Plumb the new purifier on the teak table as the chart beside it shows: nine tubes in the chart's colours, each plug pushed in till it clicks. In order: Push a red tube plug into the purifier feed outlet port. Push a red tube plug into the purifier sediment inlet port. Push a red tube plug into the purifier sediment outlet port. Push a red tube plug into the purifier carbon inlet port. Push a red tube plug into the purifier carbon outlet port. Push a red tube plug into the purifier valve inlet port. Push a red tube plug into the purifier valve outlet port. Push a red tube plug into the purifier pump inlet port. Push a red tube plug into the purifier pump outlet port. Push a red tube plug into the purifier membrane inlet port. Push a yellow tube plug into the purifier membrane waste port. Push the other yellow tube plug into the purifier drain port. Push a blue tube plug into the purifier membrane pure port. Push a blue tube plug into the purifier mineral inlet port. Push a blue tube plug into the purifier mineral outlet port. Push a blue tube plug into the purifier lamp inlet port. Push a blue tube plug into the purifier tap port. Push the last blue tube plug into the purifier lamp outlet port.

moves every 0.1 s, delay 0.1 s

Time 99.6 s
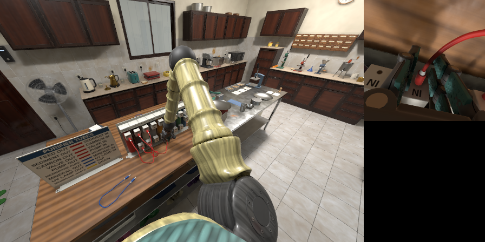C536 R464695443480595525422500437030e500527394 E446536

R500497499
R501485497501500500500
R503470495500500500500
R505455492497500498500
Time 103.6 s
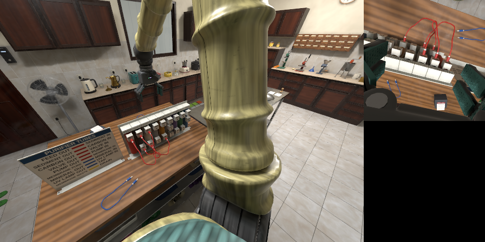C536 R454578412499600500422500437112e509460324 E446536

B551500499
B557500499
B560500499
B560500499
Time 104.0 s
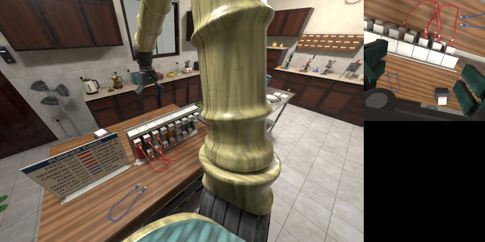C536 R454578412500600500422500437112e509460324 E446536

B557500500
B552500500
B544500500
B535500500
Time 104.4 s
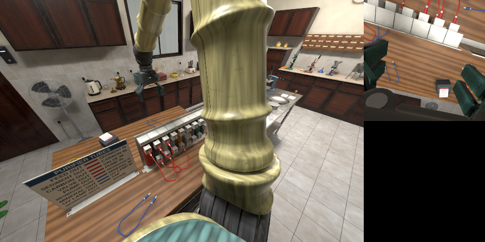C536 R455579412500600500422500437112e510460323 E446536

B524500500
B512500500
hold
hold
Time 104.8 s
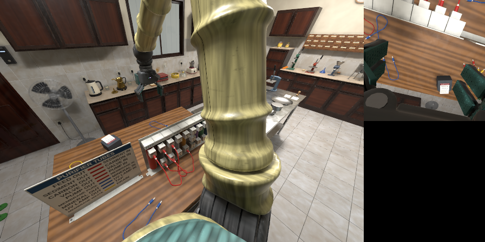C536 R455579412500600500422500437112e510460323 E446536

hold
hold
hold
hold
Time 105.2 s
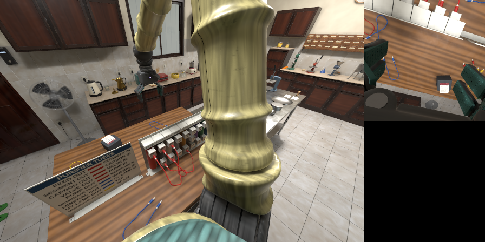C536 R454579412500600500422500437112e510460323 E446536

hold
hold
hold
hold
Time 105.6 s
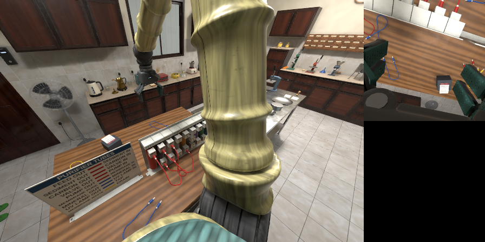C536 R454578412500600500422500437112e510460324 E446536

B500500505
B500500517
B500500531
R496500499 B500500545
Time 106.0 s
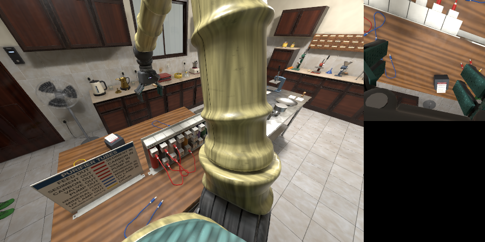C536 R454579412500600500422500437112e509460324 E446536

R496500499 B500500556
B500500564
R499499498 B500500570
B500500571
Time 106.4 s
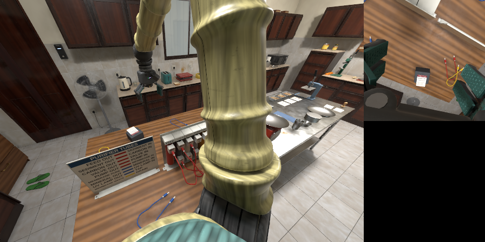C536 R454579412500600500422500437112e509460324 E446536

B500500569
B500500564
B500500555
B500500543
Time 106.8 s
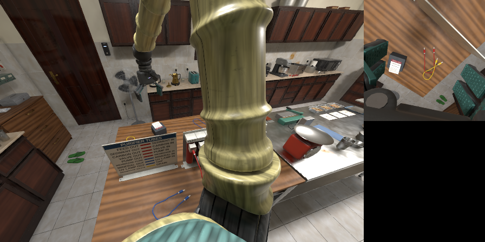C536 R454579412500600500422500437112e509460324 E446536

R502499500 B500500529
B500500514
R503500501
R503500500
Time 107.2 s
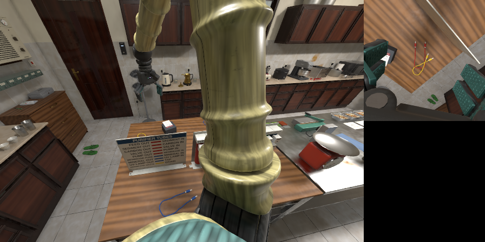C536 R454579412500600500422500437112e510460324 E446536

hold
hold
hold
hold
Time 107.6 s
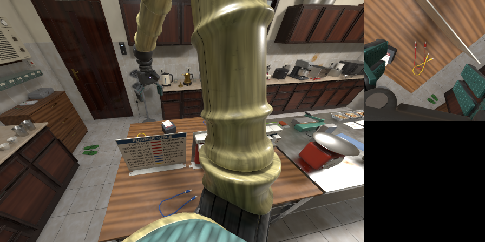C536 R454579412500600500422500437112e510460324 E446536

hold
R499504502500507500460
R497508505500515500460
R495512508500522500460
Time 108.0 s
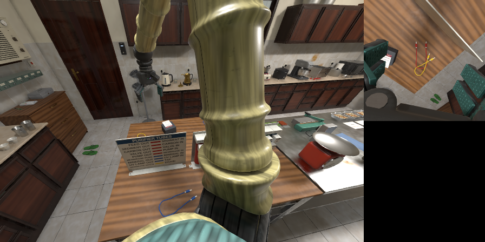C536 R454580413500600500416500446100e506461324 E446536

R494515510500527500460
R495518511500530500460
R495518511501531500470
R495518511501531500500
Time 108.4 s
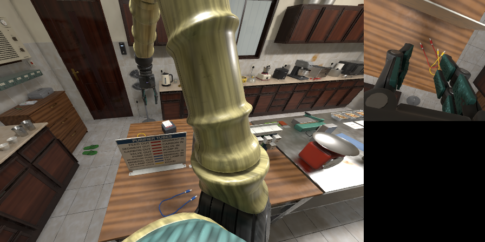C536 R452587418500600499402500482036e495464324 E446536

R495517511500531500500
R494517511500532500500
R494518511500532500500
R495518511501531500500
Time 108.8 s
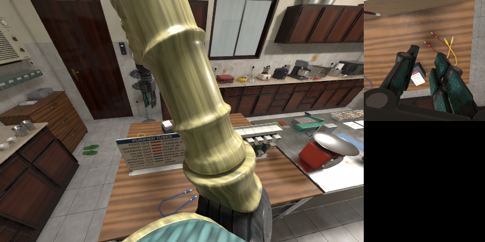C536 R449596423500600499407501537030e476472326 E446536

R495517511501531500500
R495517511500531500500
R495518511500531500500
R495518512501531500500
